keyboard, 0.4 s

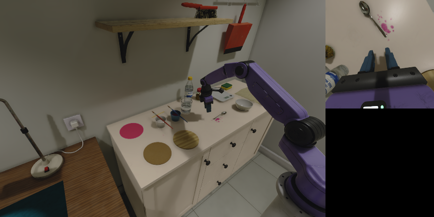R 301 564 848, 25 96 12, 9 10 -99, 32. Camera 646, 0 55 83, 100 0 0

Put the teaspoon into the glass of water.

> d54 f8 w5 k1 q14 l6
